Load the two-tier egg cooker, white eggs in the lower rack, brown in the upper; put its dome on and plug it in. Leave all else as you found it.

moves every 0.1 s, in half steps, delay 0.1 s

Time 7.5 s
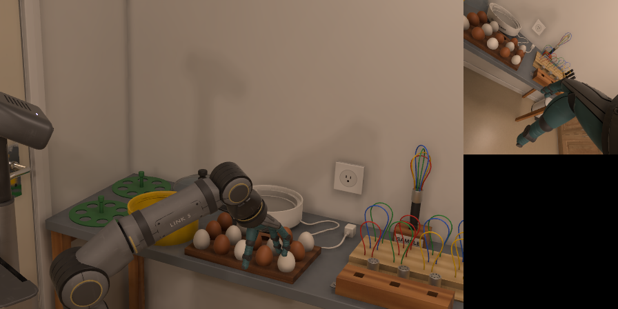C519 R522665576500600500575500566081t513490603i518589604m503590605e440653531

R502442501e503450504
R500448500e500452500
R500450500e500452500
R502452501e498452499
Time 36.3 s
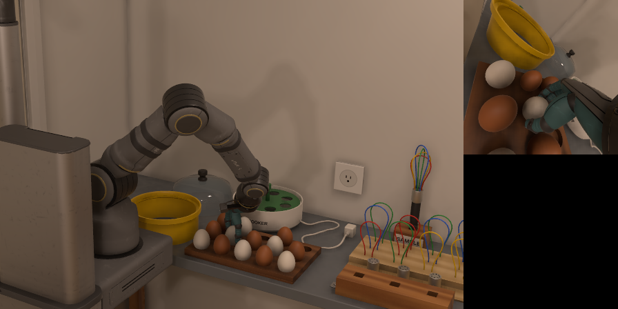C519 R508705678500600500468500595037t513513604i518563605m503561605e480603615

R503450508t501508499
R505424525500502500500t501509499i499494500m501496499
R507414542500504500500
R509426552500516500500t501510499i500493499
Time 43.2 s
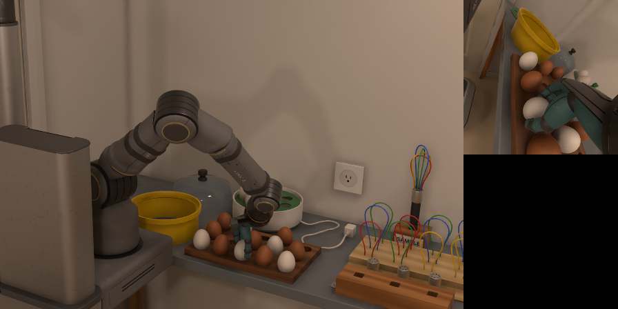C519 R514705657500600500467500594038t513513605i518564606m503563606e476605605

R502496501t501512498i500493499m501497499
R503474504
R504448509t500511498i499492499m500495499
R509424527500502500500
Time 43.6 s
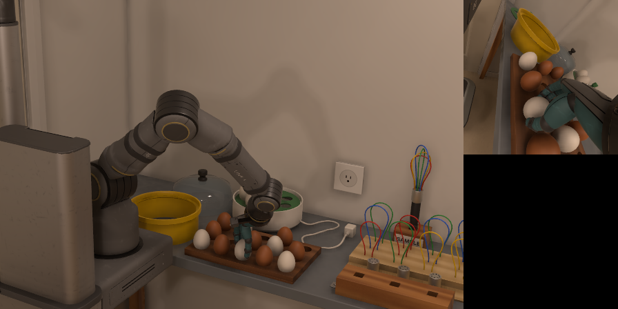C519 R514703657500600500467500594036t513515604i518564605m504563605e475603606

R515416546500506500500
R521430560500518500500
R524452567500530500500
R528468580500540500500
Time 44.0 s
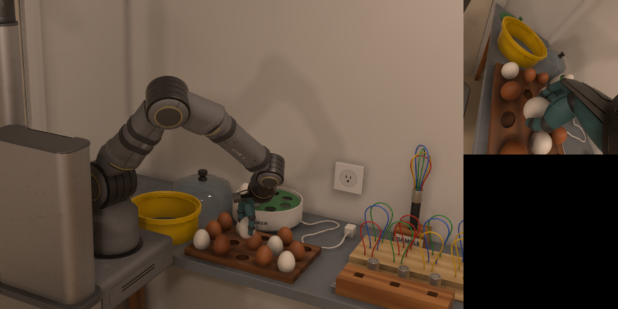C519 R517689665500600499473501596036t513514604i518563605m503562605e470597611

R535474597500544500500
R540476611501544498500
R540476615501542498500
R541476616501542498500
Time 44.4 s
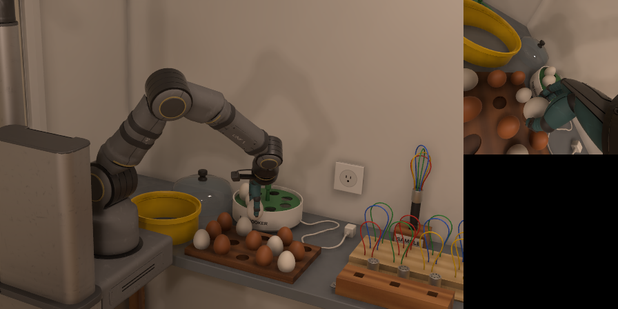C519 R523685682500600499499501600036t513514604i518563605m503562605e472596620

R541476613501542498500
R541478609501544498500
R535482597501540498500
R527498575501530498500
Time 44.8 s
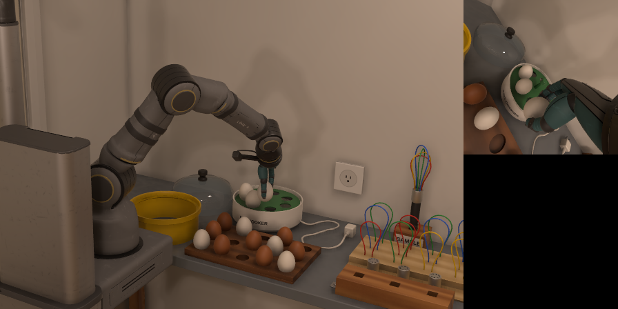C519 R530681702500600499525501597036t513514604i518563605m503562605e474597633

R516516547
R510520521500506500500
hold
R502502501
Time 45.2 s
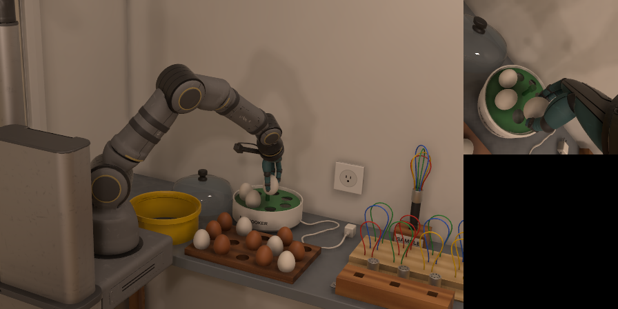C519 R533682710500600499535501594036t513514604i518563605m503562605e476599637

hold
hold
R502522501
R503544499501502498500
R503558499
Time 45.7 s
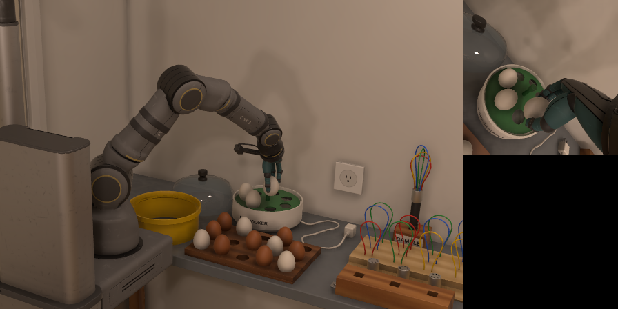C519 R533684710500600499535501594036t513514604i518563605m503562605e478600638

R503552499
R500540500
R500526500t501509499i500494499m501497499
R499514502t500503500i500498500m500499500
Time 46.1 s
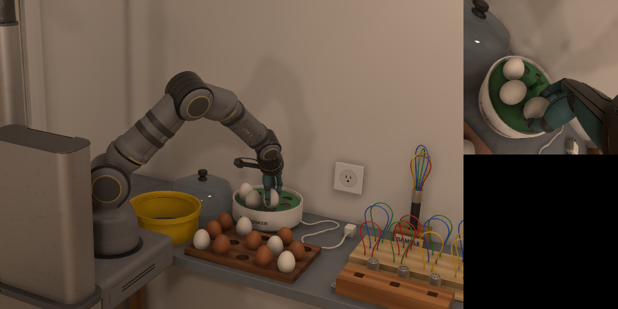C519 R533693710501600500536500593036t513514604i518563605m503562605e481603638

R502506501t500499500i500501500m500501500
Rt500499500i500502500
R500500500t500498500i500502500m500502500
R500500500502500501500t500498500i500502500m500503500
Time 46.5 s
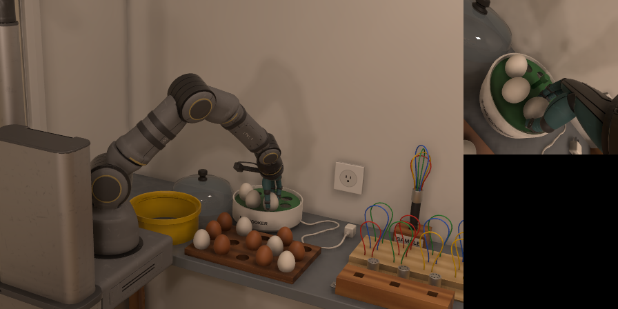C519 R534695710501600500536500593039t513512604i518565605m503564605e482604638

Rt500495500i500505500m500506500
Rt500496500
Rt500498500i500503500
hold
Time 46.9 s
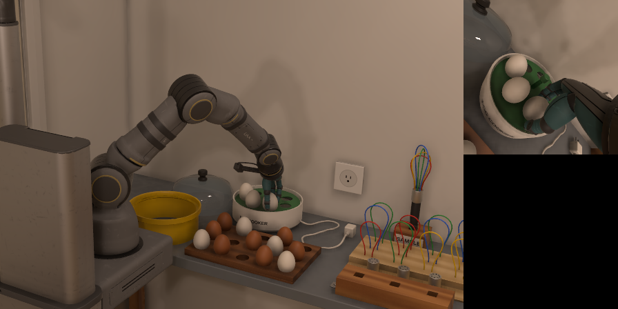C519 R533695710500600500535499594048t512509605i518570606m503569605e482604637

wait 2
R498474499
R492450494t500498500i500502500m501502500
R478428482500498500500
R460430468500492500500i500501500
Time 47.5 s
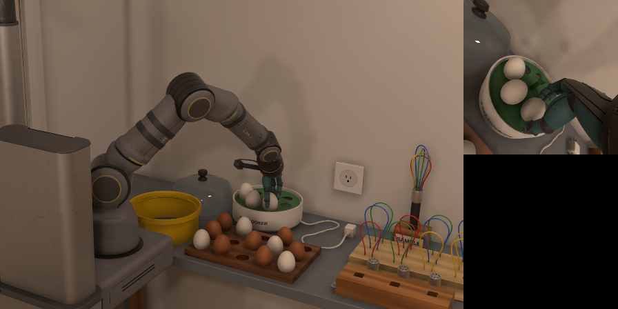C519 R533690709500600501536499593050t512508605i518571606m503570605e478600636

R453450460498480499500m500501500
R449474455500468500500
R440494446499460502500
R428504436499458502500
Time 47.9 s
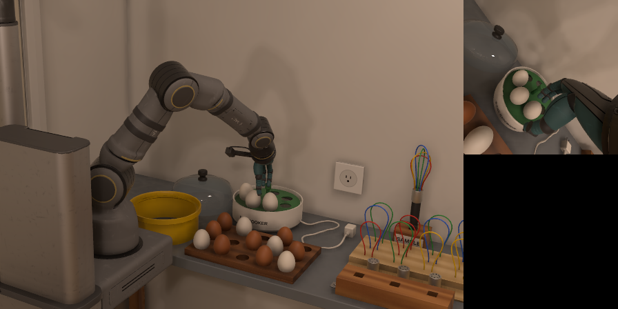C519 R524681702501600500523499597052t512507605i518572606m504572605e471595628

R418510428499458502500
R412512425500456500500
R411512425500456500500
R411512425499456502500
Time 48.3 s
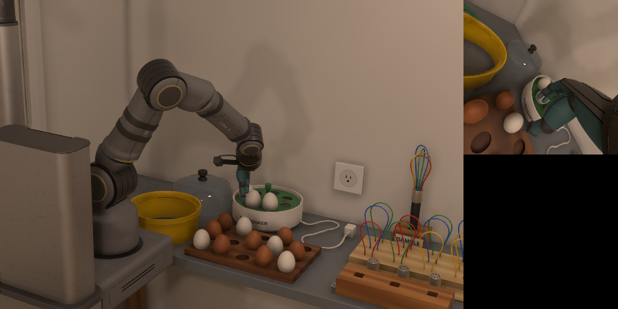C519 R510683689501600500497500600052t512507605i518572606m504572605e464591620

R412512425499458502500
R416514427499458502500
R427520437499462502500
R442530452499470502500
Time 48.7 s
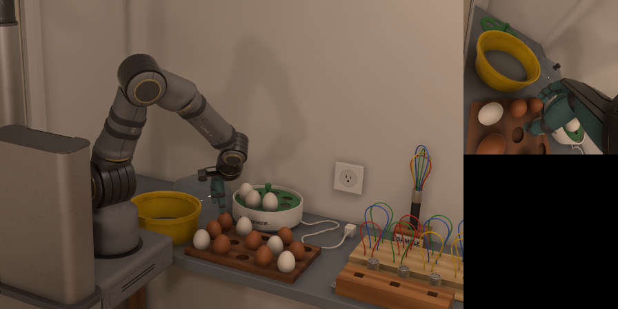C519 R494685676501600501471500596052t512507605i518572606m504572605e454588617

R464540470499482502500
R481544484
R494534495
hold
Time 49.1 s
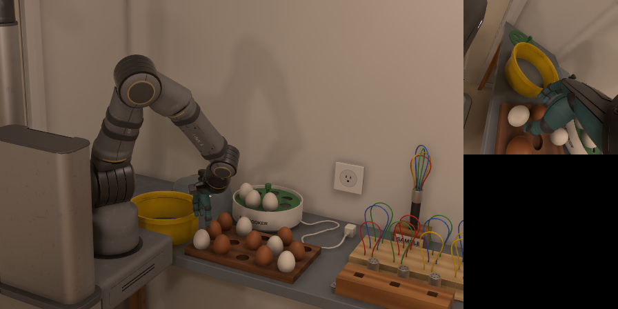C519 R488692671500600501461500592052t512507605i518572606m504572605e458590613

R500504500
hold
hold
R502524501500498500500
